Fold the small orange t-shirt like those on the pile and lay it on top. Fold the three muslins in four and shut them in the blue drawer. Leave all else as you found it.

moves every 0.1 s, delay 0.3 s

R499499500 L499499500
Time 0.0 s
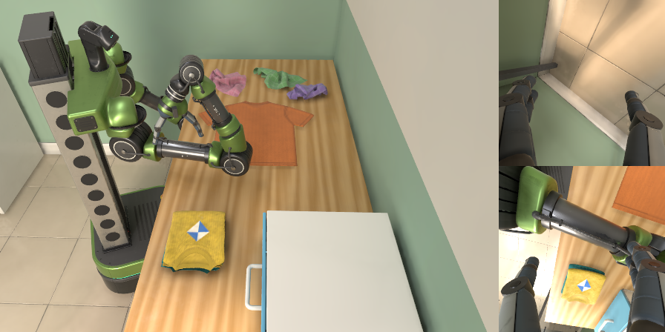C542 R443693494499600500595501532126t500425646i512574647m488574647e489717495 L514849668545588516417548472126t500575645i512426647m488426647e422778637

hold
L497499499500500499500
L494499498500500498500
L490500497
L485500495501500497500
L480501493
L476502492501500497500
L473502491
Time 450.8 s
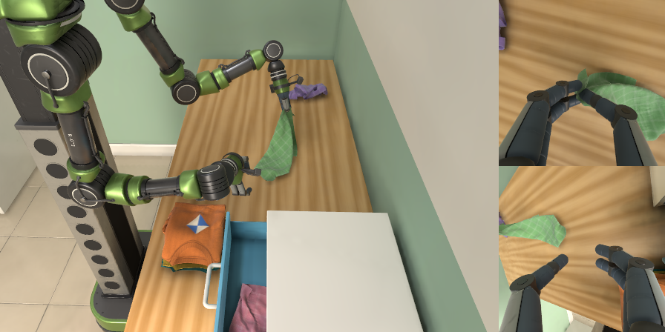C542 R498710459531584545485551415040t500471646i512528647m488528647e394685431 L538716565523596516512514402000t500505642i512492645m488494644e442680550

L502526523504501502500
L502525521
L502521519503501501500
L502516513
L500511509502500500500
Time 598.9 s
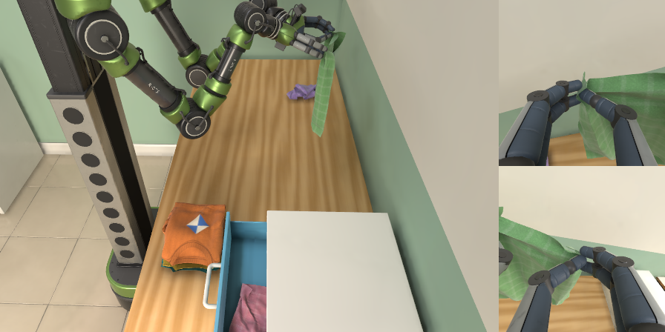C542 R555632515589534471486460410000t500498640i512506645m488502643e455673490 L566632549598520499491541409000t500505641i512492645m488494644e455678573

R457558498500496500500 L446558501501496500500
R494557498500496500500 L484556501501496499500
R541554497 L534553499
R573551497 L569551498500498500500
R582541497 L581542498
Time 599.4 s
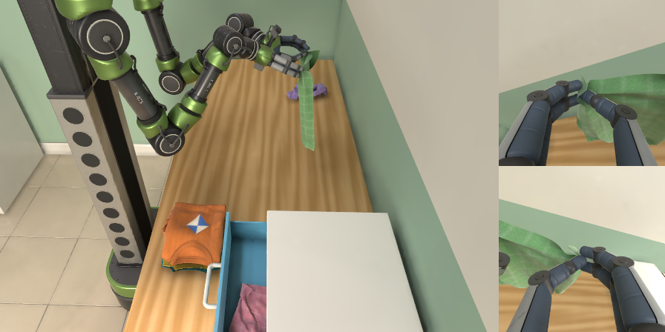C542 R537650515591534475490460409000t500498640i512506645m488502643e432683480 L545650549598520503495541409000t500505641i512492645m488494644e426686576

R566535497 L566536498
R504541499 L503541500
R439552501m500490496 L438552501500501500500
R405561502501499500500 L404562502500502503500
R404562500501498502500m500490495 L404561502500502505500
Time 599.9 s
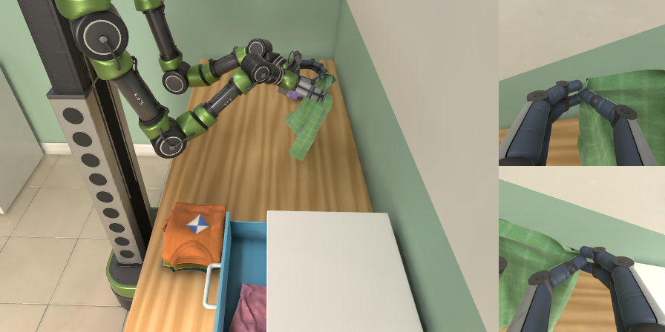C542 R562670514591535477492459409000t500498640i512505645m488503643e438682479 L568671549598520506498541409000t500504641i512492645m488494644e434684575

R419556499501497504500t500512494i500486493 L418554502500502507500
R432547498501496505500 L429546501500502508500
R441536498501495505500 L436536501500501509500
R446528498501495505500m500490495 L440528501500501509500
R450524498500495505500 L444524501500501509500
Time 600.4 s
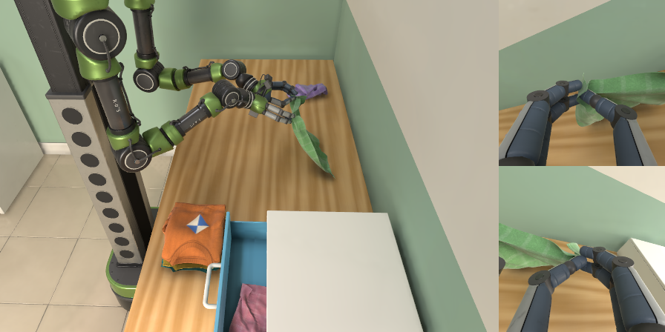C542 R532694515591537479495460408000t500498640i512505645m488502644e410686466 L538694549597524504494541409000t500505641i512492645m488494644e402685581

R454523498500495505500 L448523500500501509500
R460523498500496505500 L454521500500501508500
R466522498501496505500 L460520500500501508500
R473519498500495505500 L467518500500501509500
R479515498500495505500 L474515499501501509500
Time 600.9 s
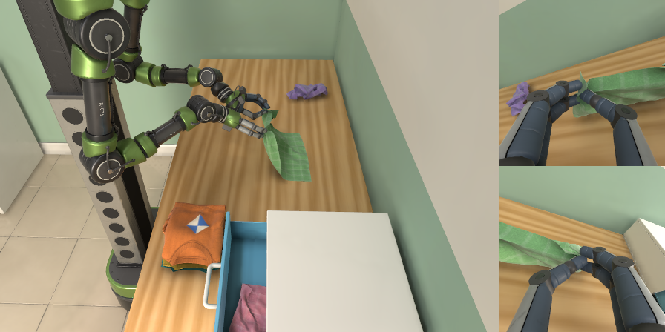C542 R510707514589543486504461408000t500499641i512506645m488502644e394683453 L513707550593536503487540409000t500505641i512492645m488494644e381679588

R487509499 L483510499
hold
R498501500
hold
hold
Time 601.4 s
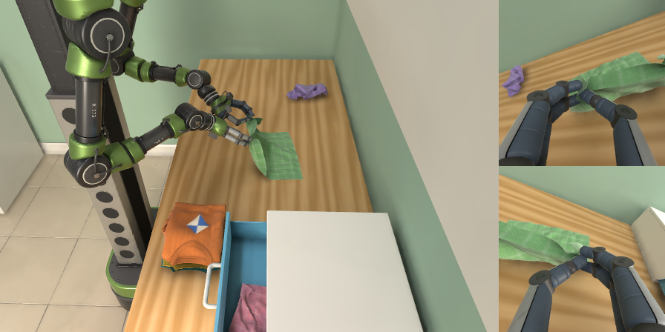C542 R498715514587549491512462408000t500499641i512505645m488502644e387680446 L500715550588547502481539410000t500505642i512492645m488494644e373674594

hold
hold
R500500500 L501500500
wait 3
R500500500
hold
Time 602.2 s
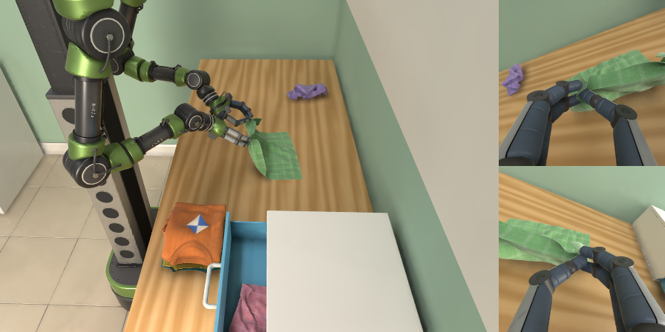C542 R498715514586550492513462409000t500499641i512505645m488502644e387680446 L499715550588548502481539410000t500505642i512492645m488494644e373674594

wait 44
R503500500501500501500 L502499500499500501500
R507500500501500502500 L505499500498499503500
R514500500502501505500 L511500500497498506500
R522500500503502508500 L516501500496497510500
R528501499503503511500i500485493 L521502500495496513500
R532502499504503514500 L525502499494495515500
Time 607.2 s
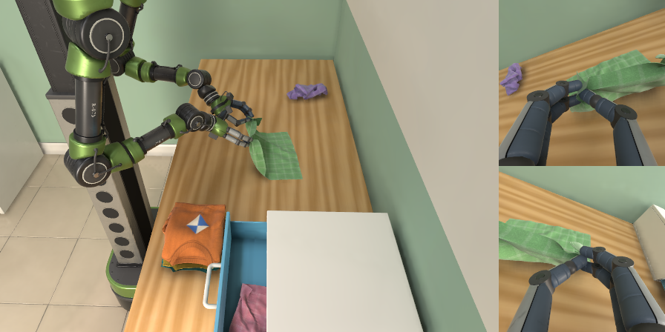C542 R499715514586551492513463408000t500499641i512505645m488502644e387680447 L500715550587549502481537409000t500505642i512492645m488494644e374675593

R532503499504503515500t500512494m500489495 L526502499493494516500
R531502499505504516500 L525502498493493517500
R528502499505504516500t500513493 L524503498493492517500
R527501499504504517500i500485492 L523503498494492517500
R526502498504504517500m500488494 L522504499494492517500
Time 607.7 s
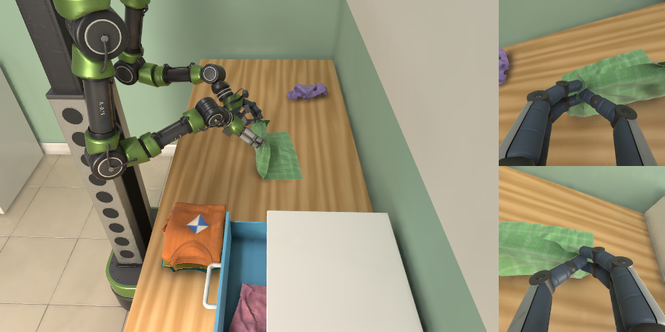C542 R511717513575565492515470406000t500499641i512505646m488503644e396684458 L509717549576565503481526405000t500505642i512492645m488494644e385681586

R526503498504505517500 L522504498495492517500
R525504498504506516500 L522504498495492517500
R524505498504506516500 L522505498496492517500
R523507498504506516500 L521506498496491517500
R523509498503506517500 L520507498496491517500
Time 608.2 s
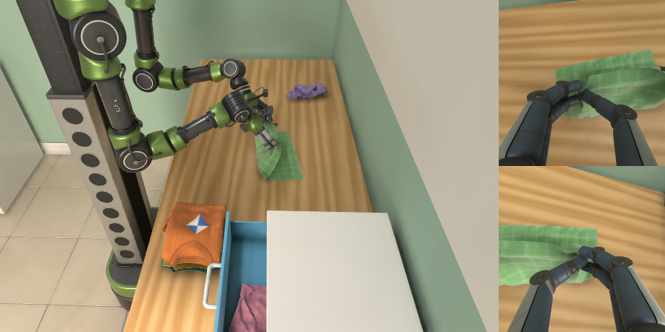C542 R522718513557582492515480403000t500499641i512505646m488503644e413686468 L519719548557582504487513402000t500505642i512492645m488494644e404685581

R523510498503506517500 L520507498496491517500
R523511498503506517500 L520508498497491517500
R522513498503506517500 L520509497497491517500
R522515498502506516500 L519511497498491516500
R520515498502506515500 L517511497499492515500
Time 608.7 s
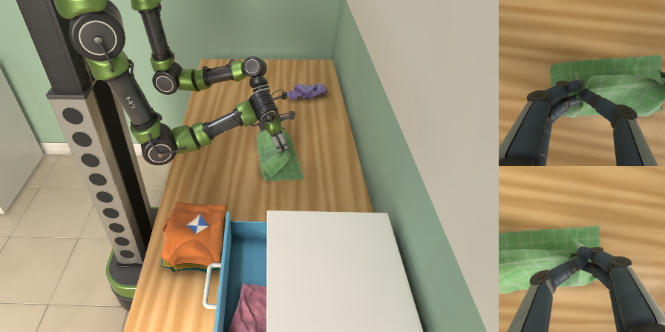C542 R532722512535593493510488401000t500500641i512503645m488503644e431684473 L527722548535594505498506400000t500505642i512492645m488494644e423686577

R517515498502505514500 L514510498499492513500
R513512498501504510500 L510508498499494510500
R509508499501502507500 L506506499499496507500
R504504499 L503503499500498504500
hold
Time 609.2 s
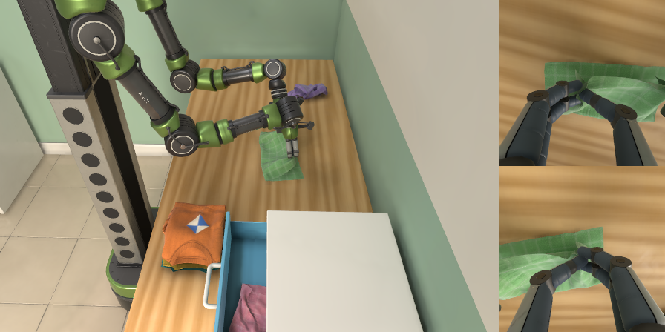C542 R539729511514599494505493400000t500500641i512502645m488503644e448679477 L534727547514599505508504400000t500505642i512492645m488494644e440683574

hold
hold
hold
hold
hold
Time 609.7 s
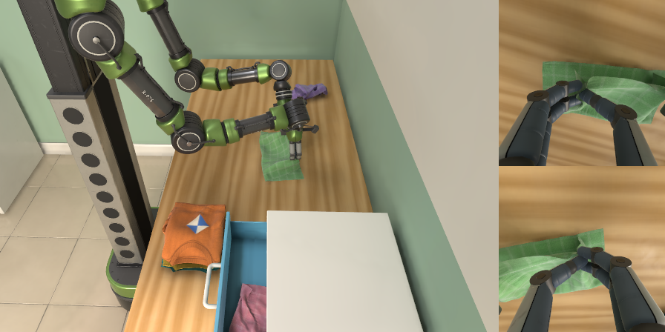C542 R542731511508600494503494400000t500500641i512502645m488503644e453676477 L536728546507600505511505401000t500505642i512492645m488494644e445682574

hold
R499499500
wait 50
R500499499 L499498498
R500498496 L500498496
R502497492500500501500 L501497492500500501500
R503496489500499502500 L502497488
R504498488500498503500 L503497487500499502500
R504501490500497503500 L503500489500498503500
R504506497500496503500 L503504497500498504500
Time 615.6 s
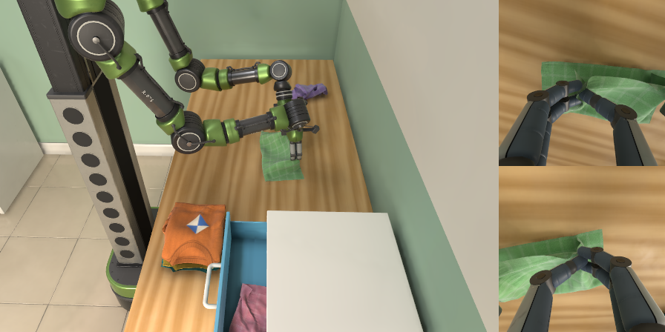C542 R542731510508600494503494400000t500500641i512502645m488503644e454676477 L536728545507600505511505401000t500505642i512492645m488494644e445682573

R504509505500497503500 L502507505
R503512512499497503500 L502508512500499503500
R503512516 L501508516
R503511518500498502500 L502507517500499502500
R502512518 L501507517500499502500
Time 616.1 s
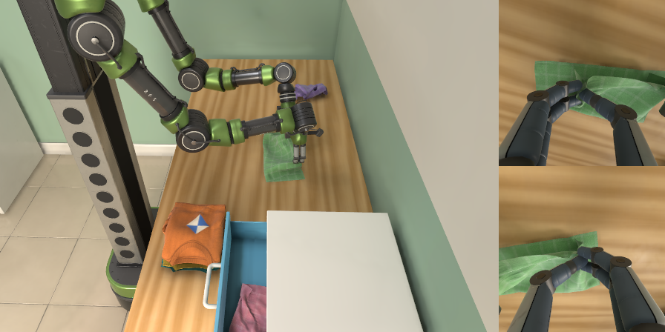C542 R544732507504600495507494400000t500500641i512502645m488503644e458674476 L538729542503600506513505401000t500505642i512492645m488494644e449680572

R502513516500498501500 L501507515
R501515513500498501500 L501508513
R501513509 L501511507
R500512504500498500500 L501515502
R500510500 L501518497
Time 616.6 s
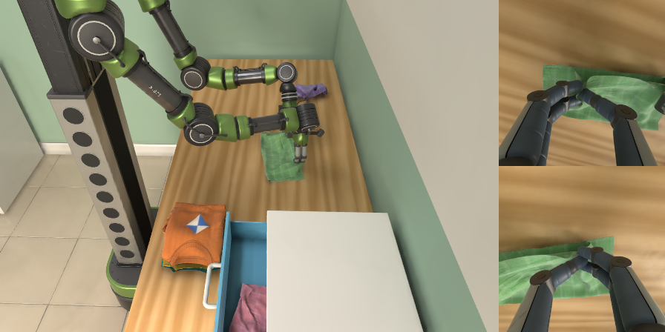C542 R546738514501600494510494401000t500500641i512502645m488503644e463670480 L538732549499600505514506401000t500505642i512492645m488494644e450680574

R500508497 L500519495
R500505495501499500500 L500518496
R499504495 L499516498
R499503496 L499512500
R498503498 L499508501
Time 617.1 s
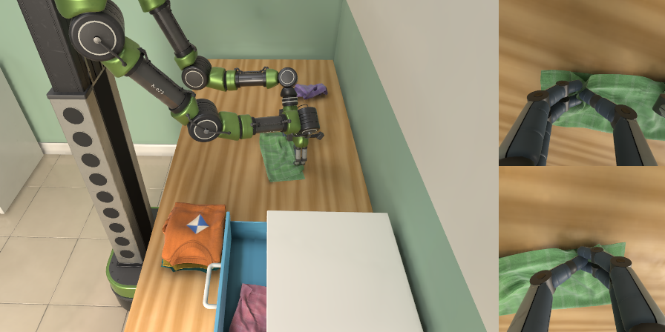C542 R546743516500600494513494401000t500500641i512502645m488503644e466668481 L539739550499600506514506401000t500505642i512492645m488494644e451680574

L500505501
hold
hold
hold
hold
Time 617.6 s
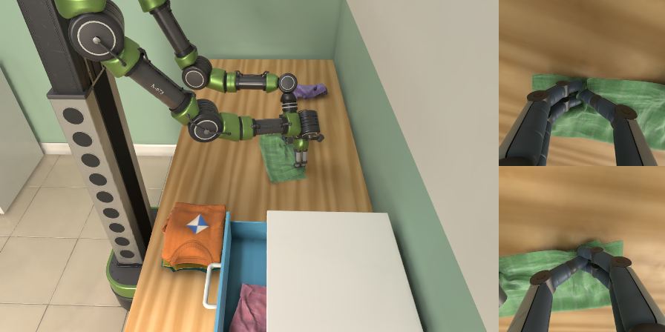C542 R546744515500600495514495401000t500500641i512502645m488502644e466668481 L539744550499600506514506401000t500505642i512492645m488494644e451679574

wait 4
R498499500500501500500 L499500500500499500500
R498499500500502500500 L499501500500498500500t500487493
R498500499t500505497i500494496m500495497 L498501501t500495497i500507497m500504498
R499499498t500491502i500507500m500507501 L498501502499499500500t500512502i500491500m500489501
R499499497t500482505i500515502m500515503 L498500503t500523504i500480502m500480503
R499499496t500482504i500515502m500515502 L499500504t500526504i500478502m500476503
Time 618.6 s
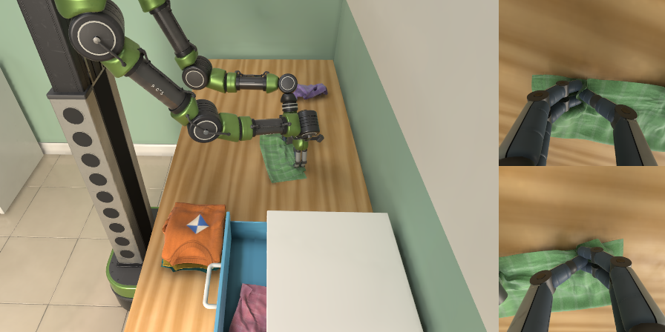C542 R546744515500600495512495401000t500500641i512503645m488502644e466668481 L540744550499600506515506401000t500505642i512492645m488494644e452679574

R500499496501500500500t500487503 L499500504t500520502i500479501m500477502
R500499495m500506501 L498501504499500500500t500515502i500490500m500482501
R500500495502501500500 L498502504t500512501i500498500m500487500
R500500495t500498500 L498502503499500500500i500502500
R500500496 L498502503t500500501i500502500m500501501
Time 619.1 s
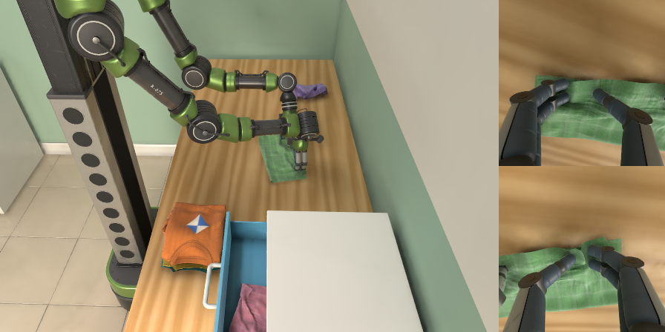C542 R546744514500600495512495401019t500481645i512518646m488517646e465669480 L539744551499600505516505401039t500527644i512470647m488471646e451679575

R499499496 L498502503t500491499i500505499m500510499
R499499497t500500501 L498502504500500500500t500483497i500510498m500516498
L499502505t500479494i500513497m500517496
R499497499t500501500 L499501505t500487497i500509498m500511498
R499494499 L499500504500500500500t500494499i500504500m500505500
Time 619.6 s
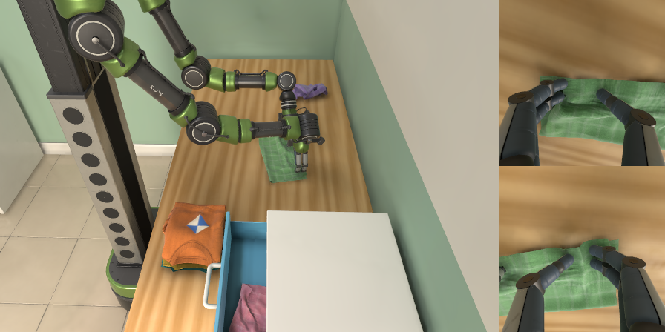C542 R546744512500600497511497401023t500479645i512519647m488519647e465669479 L539744553499600503516503401040t500528644i512472646m488469646e450680575

R499492499t500505499 L499499505t500498501i500500501m500500501
R499491499500500500500 L499499505t500500501i500498502m500499502
R499493499t500507498 L498500505500500499500t500500501m500498501
Rt500508498 L498500505i500497501m500498501
Rt500509498 L499501504500500500500t500499501
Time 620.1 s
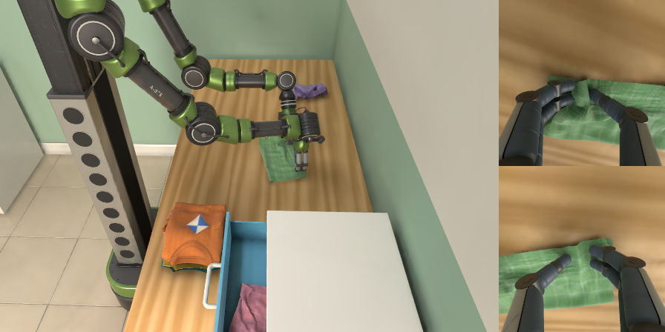C542 R546743512500600497511497401026t500475647i512519647m488519647e465669479 L539744554499600502516502401019t500518643i512482644m488481644e450680576

Rt500509497 L499501503m500498501
R500496498t500509497 L499497502t500498500i500498501
R499492499t500501500m500499500 L499492501t500497499i500500501m500501500
R499485500500500499500t500501500i500497499m500497499 L499482500500500499500t500490497i500506499m500507499
R497478500t500498502i500498500m500498500 L498473500t500483493i500513496m500513496
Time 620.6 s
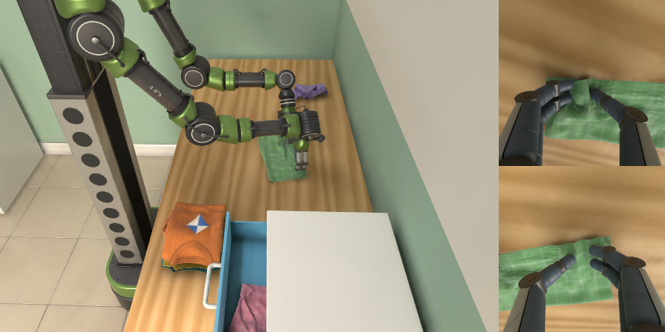C542 R546741512500600497511497401018t500483645i512519647m488519647e465670479 L539744555500600502516502401024t500521645i512479646m488479646e450680576

R492474499501499497500t500501500i500497499m500497499 L493468502499501497500t500480491i500517494m500517494
R485473499501499496500t500498501i500499500m500499500 L487467504499501496500t500486494m500512496
R477475498501499495500t500499500 L480469506499501495500t500495499i500506499m500505499
R472477497501499495500 L476473508499501495500t500501502i500501501m500501501
R468480497501499496500 L473478509499501495500t500503503i500500501m500499501
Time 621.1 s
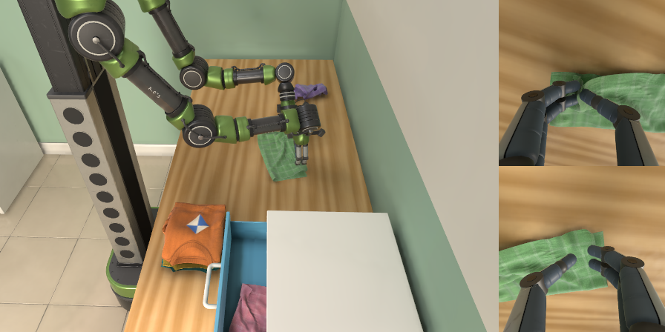C542 R545734512502600498512497401016t500484645i512516646m488516646e462671478 L538736556501600501515501401000t500504638i512491643m488491642e448681577

R468484497501499497500 L473482509500501496500t500504503i500499501m500498501
R474489497501499497500 L478487508500501497500t500504503i500498502m500497502
R481493498 L484491506500500498500t500504503i500497502
R489496499 Lt500510503i500494502m500494502
L496498501
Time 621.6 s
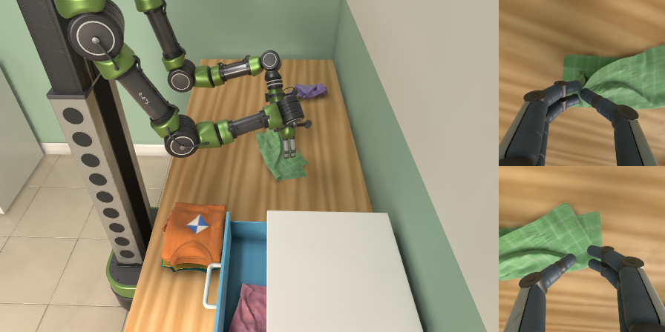C542 R534725511509600499513498401017t500482645i512516646m488516646e449679476 L528726559509600500514499401000t500507642i512490644m488490644e436684578

Lt500507501
hold
hold
hold
hold
